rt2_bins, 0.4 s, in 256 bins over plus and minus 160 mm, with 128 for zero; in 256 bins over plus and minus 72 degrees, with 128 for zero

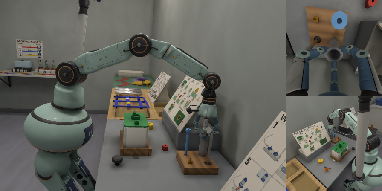R 632 -105 892, 0 0 -100, 29 96 0, 42, tips 0 -29 146, 24 14 146, -25 15 146. Base. Camera 364 -1064 1278, -3 97 -22, 100 4 5

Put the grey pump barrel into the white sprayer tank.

0 128 128 155 128 128 128 207 128 128 128 128 128 128 128 128 128 128 128 128
